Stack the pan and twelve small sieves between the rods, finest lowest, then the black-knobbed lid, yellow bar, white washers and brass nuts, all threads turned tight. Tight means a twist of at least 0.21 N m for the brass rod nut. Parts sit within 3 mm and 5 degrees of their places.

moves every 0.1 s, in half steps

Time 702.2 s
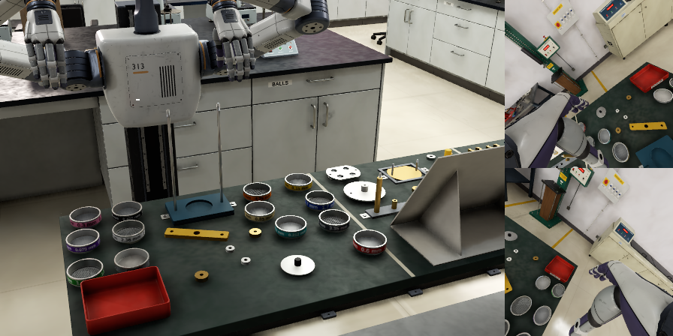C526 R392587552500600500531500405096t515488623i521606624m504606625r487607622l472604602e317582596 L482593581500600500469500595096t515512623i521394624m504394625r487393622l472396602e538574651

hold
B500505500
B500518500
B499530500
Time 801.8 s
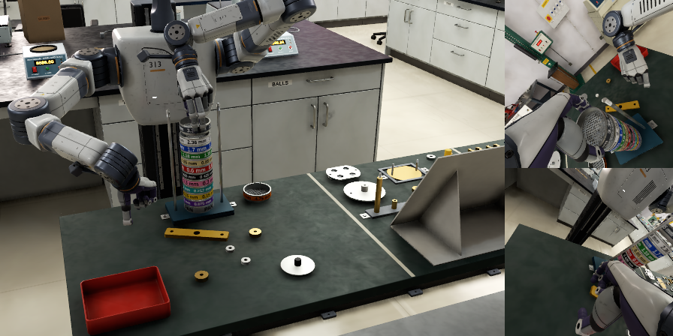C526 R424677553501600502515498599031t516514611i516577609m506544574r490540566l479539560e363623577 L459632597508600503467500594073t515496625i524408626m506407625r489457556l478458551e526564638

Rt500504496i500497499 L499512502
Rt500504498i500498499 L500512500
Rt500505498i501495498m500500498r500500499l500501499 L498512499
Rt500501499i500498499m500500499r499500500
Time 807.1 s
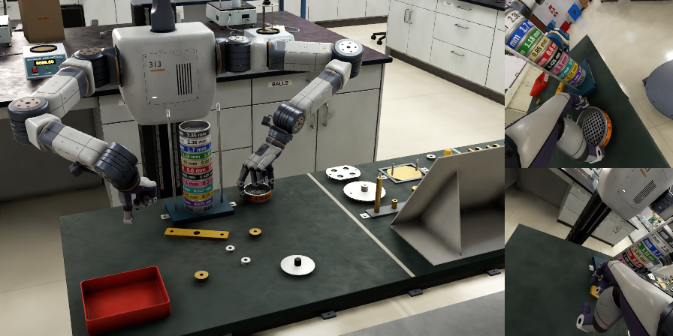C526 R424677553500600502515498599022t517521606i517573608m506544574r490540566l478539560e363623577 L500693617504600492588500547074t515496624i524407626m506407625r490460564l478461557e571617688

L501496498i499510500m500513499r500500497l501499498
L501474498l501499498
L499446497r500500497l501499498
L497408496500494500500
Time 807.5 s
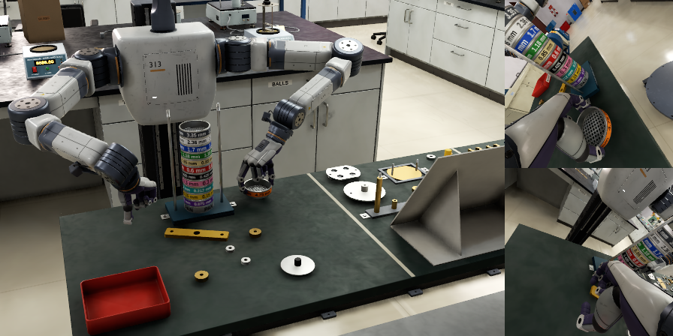C526 R424677553500600502515498599022t517521606i517573608m506544574r490540566l478539560e363623577 L500687616504600492588500547074t515496625i524407626m506407625r490460561l479460555e572616689

L497378492502486501500t500479499i499509501m500512499r500499497l500500498
L498362486500474500500t500480499i499508501m500511499l500500498
L495362482500464500500t500481499r500499498e496454500
L494362479500458500500r500499498l500499498e493446488
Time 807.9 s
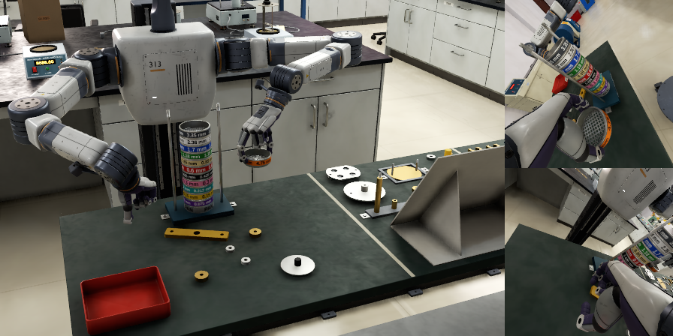C526 R424677553501600502515498599022t517521606i517573608m506544574r490540566l478539560e363623577 L500660614505600493578500562074t515496624i524407626m506407625r490459558l479459552e571608692

L494360477502456501500t501479499m500512499
L491362473502452501500
L487366471500448500500i500509500r500498499
L476372471500446500500e471412446
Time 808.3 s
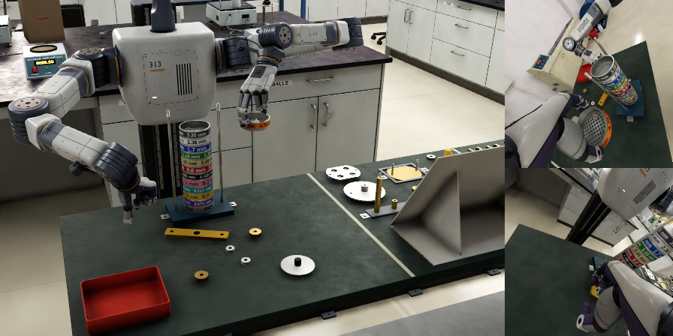C526 R424677553500600502515498599022t517521606i517573608m506544574r490540566l478539560e363623577 L498631609507600495553500585074t515496624i524407626m506407625r490458556l478458551e569596686

L463378471500442500500e457398437
L441398471501440498500e439388425
L421418470501438498500t500481499i499508501m500511499e417384415
L400450469500438500500e394384408
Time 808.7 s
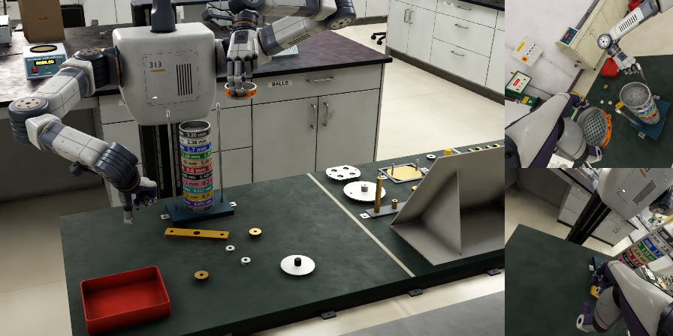C526 R424677553500600502515498599022t517521606i517573608m506544574r490540566l478539560e363623577 L487609603509600499512500599074t515496624i524407625m506407625r490457556l478458551e557573671

L384484472500440500500t500483500i499507501m500510500e376396408
L384516477500448500500e370420414
L396534480498456499500t500482499e377444424
L433546487497472501500t501479499i499509501m500512499e415474445
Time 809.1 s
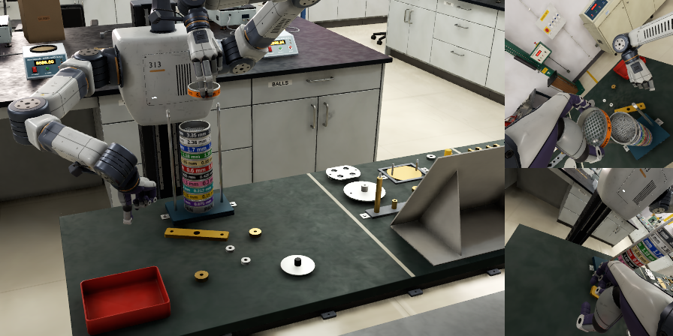C526 R424677553500600502515498599022t517521606i517573608m506544574r490540566l478539560e363623577 L464610598509600503474500596074t515496625i524407626m506407626r490457556l478458551e530555652

L468546493499486502500t501478499
L492530498i499510501m500513499
L500512500500498500500t501478499
hold
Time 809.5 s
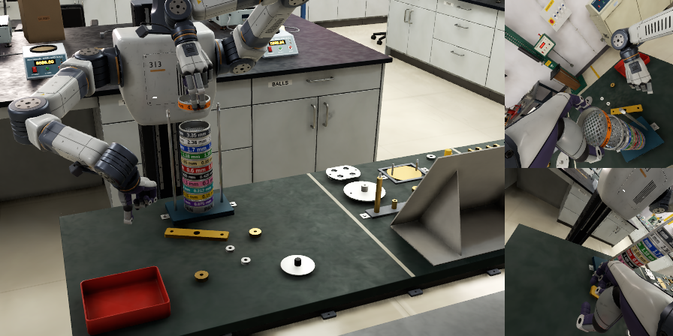C526 R425677553500600502515498599022t517521606i517573608m506544574r490540566l478539560e363623577 L460617597508600503467500594074t515496624i524407626m506407625r490457556l478458551e525555648

hold
hold
hold
L500514500
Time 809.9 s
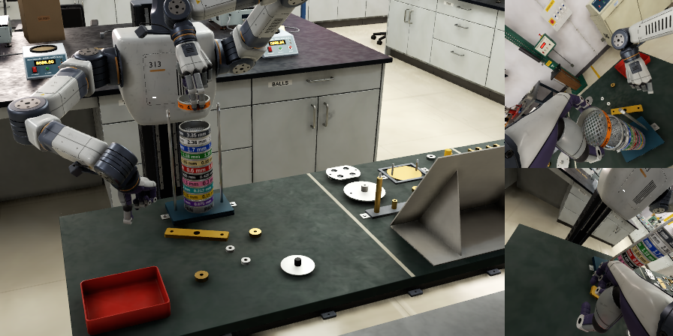C526 R424677553501600502515498599022t517521606i517573608m506544574r490540566l478539560e363623577 L459617597509600503467500594074t515496625i524407626m506407625r490457556l478458551e525555648

L498530499
L496544498
L497546496
L498538499
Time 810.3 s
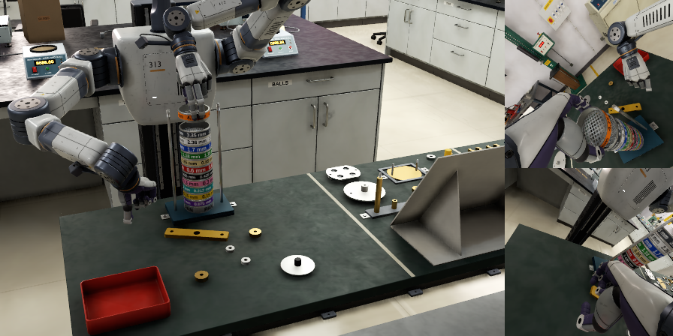C526 R424677553501600502515498599022t517521606i517573608m506544574r490540566l478539560e363623577 L459625597509600503467500594074t515496625i524407626m506407625r490457556l478458551e524557644

L500524500
L502514501
L500512500
L500512500
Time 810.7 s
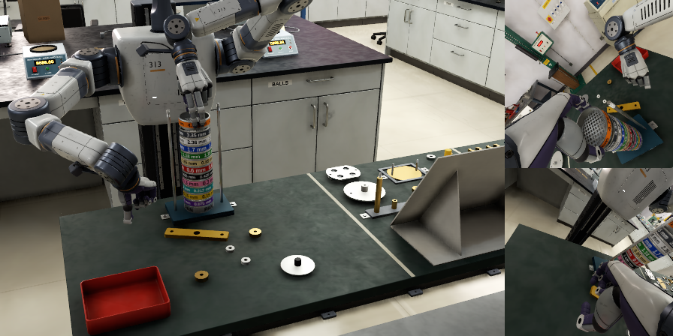C526 R424677553500600502515498599022t517521606i517573608m506544574r490540566l478539560e363623577 L459629597509600503467500594074t515496625i524407626m506407625r490457556l478458551e524559643

L500512500
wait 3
Lt501483499i499507500m500510499
Lt500494500i500502500m500503500
Lt500501500i500499500m500499500
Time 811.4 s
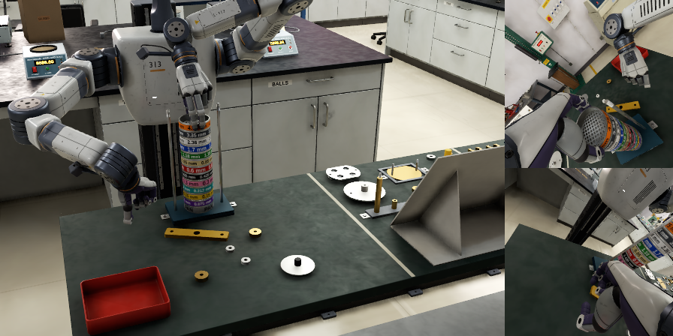C526 R424677553501600502515498599022t517521606i517573608m506544574r490540566l478539560e363623577 L459630597509600503467500594076t515497624i524406626m506406625r490457556l478458551e524559642

Lt500503500i500497500m500497500
Lt500505500i500495500m500495500
Lt500512500i500490499m500490500r500502504l500501504
Lt500509500i500494500m500494500l500501503
Lr500502507l501502506
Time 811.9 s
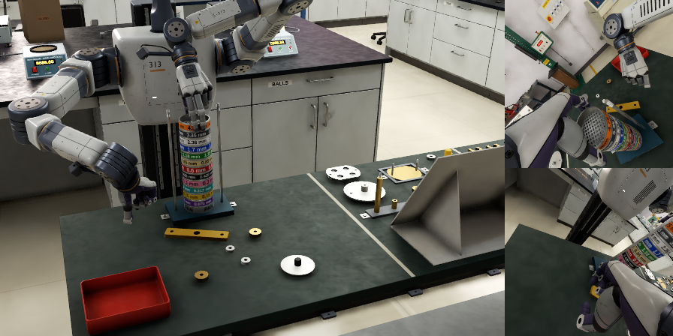C526 R424677553501600502515498599022t517521606i517573608m506544574r490540566l478539560e363623577 L459630597509600503467500594096t515508624i524397625m506397626r490459559l478459553e524559642

Ll500501503
Lr500500504l500500503
L500498500r500500502l500500502
L504482495r500500502e503490512
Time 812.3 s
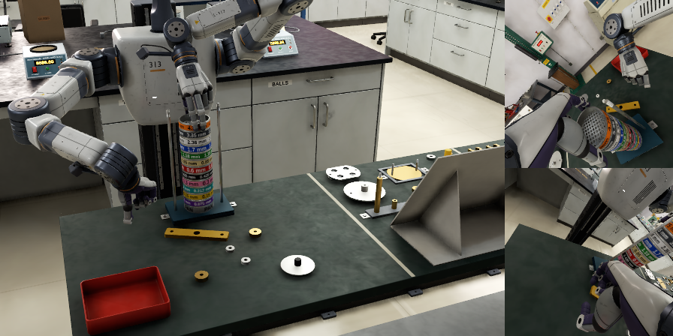C526 R424677553501600502515498599022t517521606i517573608m506544574r490540566l478539560e363623577 L459630597509600503467500594096t515509624i524398625m506398625r490459564l478460558e524559642

L511464487t500494500i500505500m500506500r500500502l501501502
L531452464499500502500t500488500i500511500m500512500
L553454437500500504500t500489500i500511500m500512500
L573468413500500504500t500489500i500510500m500512500
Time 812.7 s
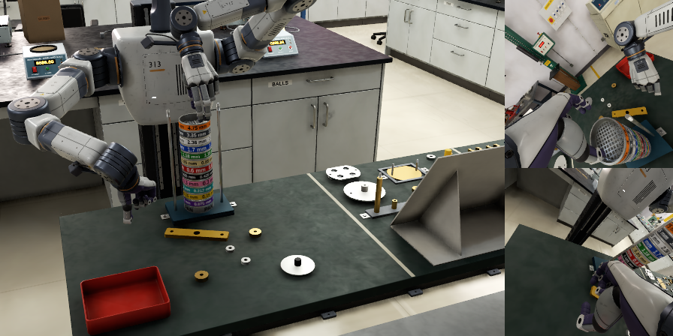C526 R424677553501600502515498599022t517521606i517573608m506544574r490540566l478539560e363623577 L465621589507600503467500594075t515498624i524408626m506408625r490460566l479461559e529559646

L583488403498502504500t500488500i500511500m500512500e545534504
L589514401498502504500t500488500i500510500m500512500e541540498
L590538404496500503500t500489500i500511500m500512500e538548490
L589558405496500503500t500490500i500511500m500505500e533556483
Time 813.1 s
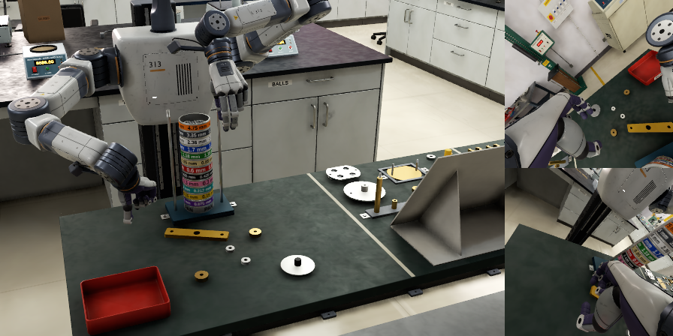C526 R424677553501600502515498599022t517521606i517573608m506544574r490540566l478539560e363623577 L483623569504600502468499595048t515484625i524421626m506423626r490460566l479461559e537568645

L587570409498500504500t500497500i500506500m500505500e528558480
L585578412498500504500t500497500i500504500m500503500e522560477
L581582417i500503499m500502499e516560477
L579588421497500501500t501491499i499506499m500504499r500500498l500500499e510564471
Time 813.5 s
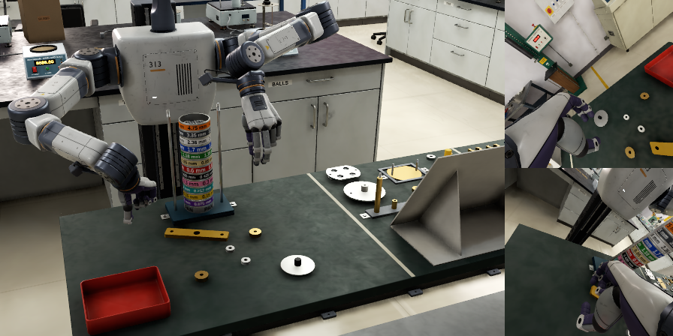C526 R424677553500600502515498599022t517521606i517573608m506544574r490540566l478539560e363623577 L501638551502600502468499595036t515479625i524428626m506428625r490460566l479461559e542580640

L574592422496502503500t500497499i500502499m500502499r499500500l500499500e505566471
L570600425t500500499i500499501m500500501l500500501e498568468
L565604431t500503501i500497501m500499501r500500501l500500501e492570467
L554610444497500501500t500502501e489572468
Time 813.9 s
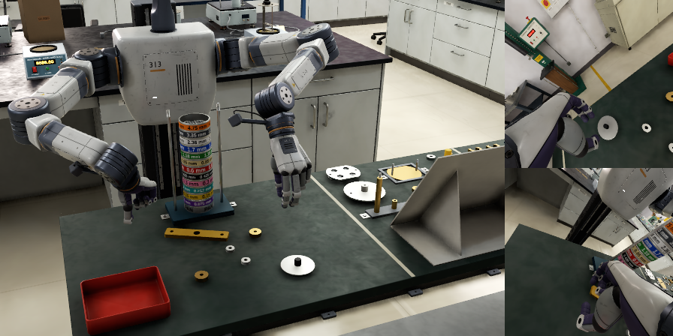C526 R424677553500600502515498599022t517521606i517573608m506544574r490540566l478539560e363623577 L516659535501600501469499595033t515477624i524429626m506429625r490460566l479461560e541595633

L541610458e486568473
L522592473
L509566487
L500534496
